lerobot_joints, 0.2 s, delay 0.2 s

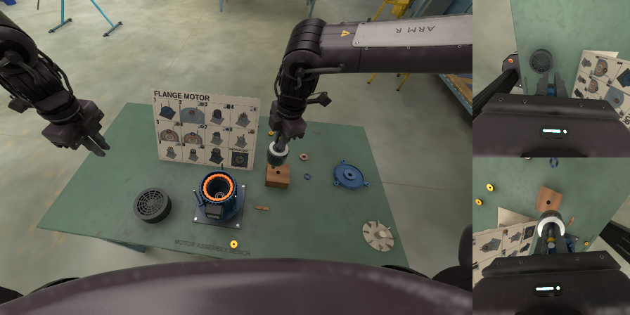R joints 118 32 -119 103 -73 20 52, 484 -148 1038, -1 -1 -100, -97 -26 1, 14. L joints 138 63 -133 109 -84 19 27, 443 347 1082, 0 0 -100, 98 -20 0, 12. Torso joints 780. Base. Camera 131 -2 1480, 57 -2 -82, -3 -100 0
{"right_j1.pos": 117.8, "right_j2.pos": 32.0, "right_j3.pos": -118.6, "right_j4.pos": 102.6, "right_j5.pos": -72.7, "right_j6.pos": 20.0, "right_j7.pos": 52.4, "right_grip.pos": 13, "left_j1.pos": 137.6, "left_j2.pos": 63.0, "left_j3.pos": -132.9, "left_j4.pos": 108.7, "left_j5.pos": -84.3, "left_j6.pos": 18.8, "left_j7.pos": 27.1, "left_grip.pos": 11, "t1.pos": 780.3, "forward.pos": 0.0, "left.pos": 0.0, "turn_left.pos": 0.0}

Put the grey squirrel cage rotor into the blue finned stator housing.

{"right_j1.pos": 125.4, "right_j2.pos": 25.9, "right_j3.pos": -115.5, "right_j4.pos": 105.3, "right_j5.pos": -73.1, "right_j6.pos": 27.9, "right_j7.pos": 60.0, "right_grip.pos": 0, "left_j1.pos": 137.6, "left_j2.pos": 63.2, "left_j3.pos": -132.9, "left_j4.pos": 108.9, "left_j5.pos": -84.2, "left_j6.pos": 18.6, "left_j7.pos": 27.2, "left_grip.pos": 11, "t1.pos": 781.5, "forward.pos": -0.1, "left.pos": 0.0, "turn_left.pos": 0.0}
